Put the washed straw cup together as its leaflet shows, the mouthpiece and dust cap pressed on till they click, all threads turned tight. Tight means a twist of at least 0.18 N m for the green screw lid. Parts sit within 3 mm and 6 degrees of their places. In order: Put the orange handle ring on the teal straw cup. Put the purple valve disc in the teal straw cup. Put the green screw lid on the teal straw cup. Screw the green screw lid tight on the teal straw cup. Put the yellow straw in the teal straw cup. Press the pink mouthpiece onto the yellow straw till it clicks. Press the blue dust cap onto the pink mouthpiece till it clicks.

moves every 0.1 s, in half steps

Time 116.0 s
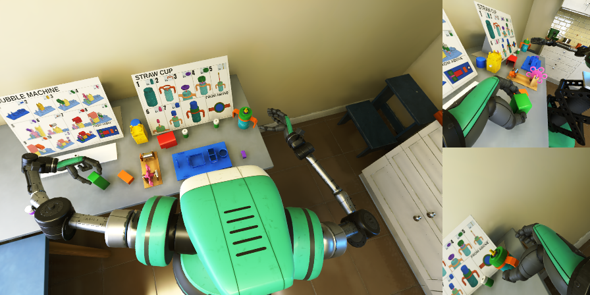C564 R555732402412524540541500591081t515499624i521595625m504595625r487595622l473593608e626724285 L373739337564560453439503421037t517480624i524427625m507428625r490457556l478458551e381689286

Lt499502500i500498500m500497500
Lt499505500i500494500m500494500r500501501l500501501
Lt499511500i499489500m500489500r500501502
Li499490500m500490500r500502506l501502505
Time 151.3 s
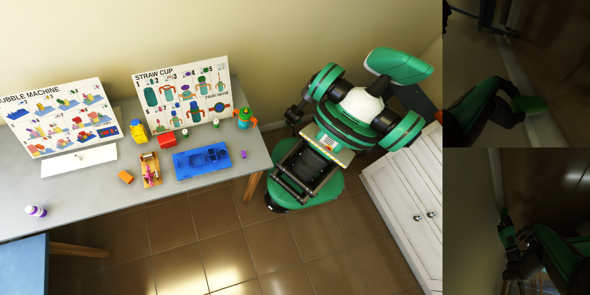C564 R681878507405511531507599487081t515499624i521595625m504595625r487595622l473593608e725805421 L652929524485585551404501471033t515478624i523429625m507430625r490457556l478458551e616812462

hold
hold
L498480498
L498460498
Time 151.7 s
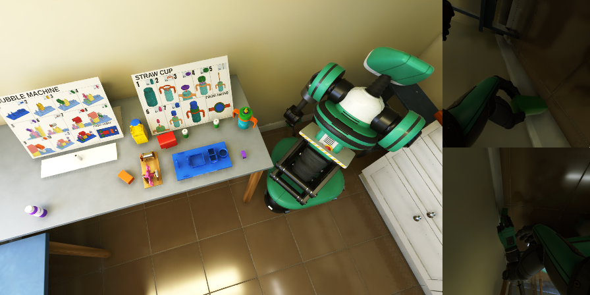C564 R681878507405511531507599487081t515499624i521595625m504595625r487595622l473593608e725805421 L652927524485585550404501471033t515477624i523430625m507429625r490457556l478458551e615812461

L498448498
L500448498502498500500
L500448498
L500446498502500500500
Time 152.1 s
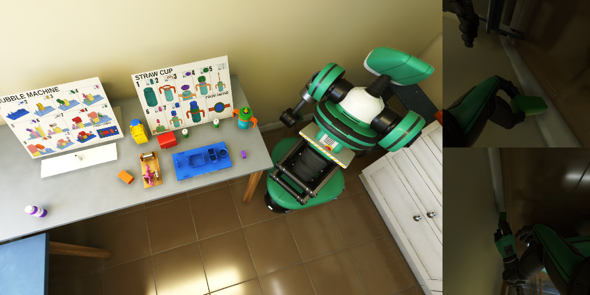C564 R681878507405511531507599487081t515499624i521595625m504595625r487595622l473593608e725805421 L652917523485585551405501470033t515477624i523430625m507429625r490457556l478458551e607808452

L500446496504502500500
L501448494504502500500
L503444490506504501500
L503440488506506501500
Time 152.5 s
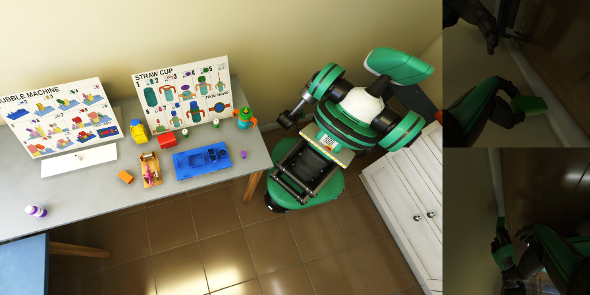C564 R681878507405511531507599487081t515499624i521595625m504595625r487595622l473593608e725805421 L653905521486583554404501473033t515477624i523430625m507429625r490457556l478458551e601804446

L504436482508508503500
L506434483510510503500
L506434481512510501500
L506436479512512501500
